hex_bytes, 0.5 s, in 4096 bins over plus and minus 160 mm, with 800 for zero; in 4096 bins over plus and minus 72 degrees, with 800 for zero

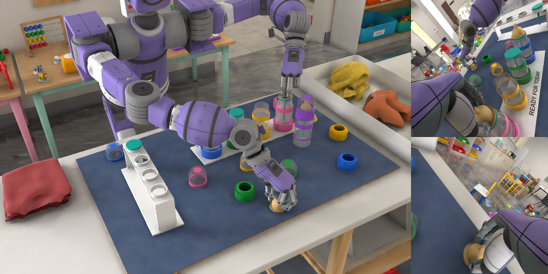R 170 812 815, 1 100 0, 80 -1 -59, 27, tips 15 23 124, 24 65 125, 6 65 125, -10 41 58. L 239 685 1192, 0 100 0, 20 0 98, 28, tips 15 -23 124, 24 -67 125, 6 -66 125, -10 -43 56. Base. Camera 841, -2 58 81, 100 4 0

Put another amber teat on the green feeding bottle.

9CA5654CA7F47FF6A2DE980080080080080080080080080080080B7EC7F57F77E3800800800A467FE8A781D80E7898197F879E80A800800800800800800
